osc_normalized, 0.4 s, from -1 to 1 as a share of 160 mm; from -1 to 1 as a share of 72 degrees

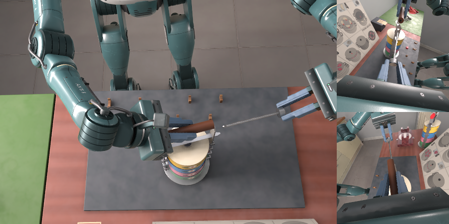R 597 55 288, -8 79 -61, 100 10 0, 19. L 577 281 255, 8 -81 -58, -100 -10 0, 21. Base. Camera 841 1 1004, -38 3 -93, 15 99 -3

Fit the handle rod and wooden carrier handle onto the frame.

[0.006, 0.005, -0.147, 0.000, 0.000, 0.000, 1.00, 0.003, -0.063, 0.000, 0.000, 0.000, 0.000, 1.00, 0.000, 0.000, 0.000]
